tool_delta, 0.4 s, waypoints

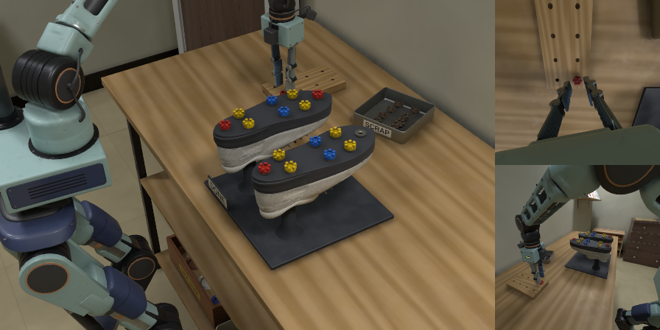R 41 975 1595, 0 100 0, 68 0 -73, 31. Base. Camera 1044, -3 62 79, 100 6 0

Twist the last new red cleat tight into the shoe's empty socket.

R500500522501499500500 B500500500
